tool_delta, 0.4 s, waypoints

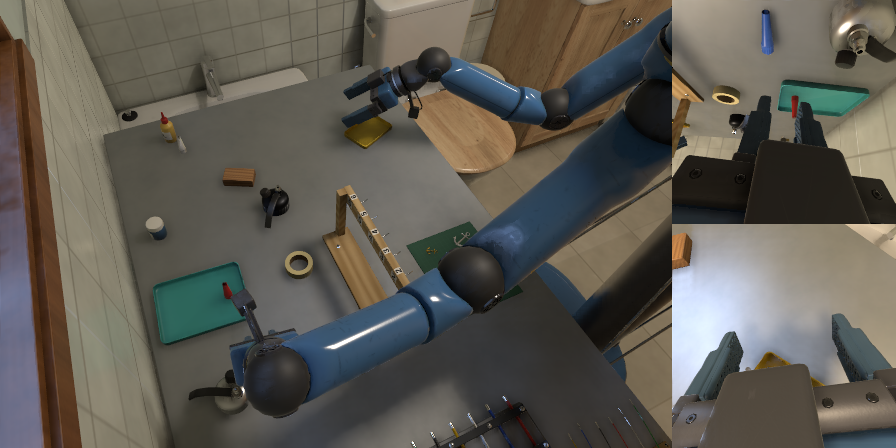R 45 761 916, -82 58 4, 5 0 100, 94. L -107 721 294, -22 82 53, -95 -5 -31, 28. Base. Camera 831, 1 81 59, 100 -2 0

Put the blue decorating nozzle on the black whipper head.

R499501501500500500500 L499500500500500500499 B489507501
